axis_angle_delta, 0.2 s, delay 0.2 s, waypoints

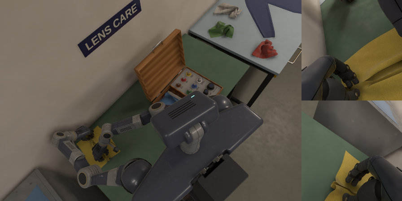R 398 330 19, 0 0 -100, -7 100 0, 20, tips 15 29 124, 24 64 125, 6 65 125, -10 41 66, -22 40 59. L 566 342 14, 0 0 -100, -16 99 0, 6, tips 16 -37 124, 24 -57 125, 6 -58 125, -10 -40 65, -21 -39 58. Base. Camera -81 170 1224, 43 -22 -87, -61 -78 -11

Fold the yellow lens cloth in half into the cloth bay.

right position: 0.0 0.0 -0.2; rotation: 0.18 -0.02 0.98 0.4; gripper: 1.1; thumb: 0.0 0.5 0.0; index: 0.0 -0.4 0.0; middle: 0.0 -0.5 0.0; ring: 0.0 0.0 0.0; little: 0.0 0.0 -0.1
left rotation: -0.77 -0.49 0.40 0.7; gripper: 0.0; thumb: 0.0 -0.7 -0.2; index: 0.0 0.2 -0.1; middle: 0.0 0.4 -0.1; ring: 0.0 0.0 -0.3; little: 0.0 0.0 -0.2
base: 0.0 0.0 0.0
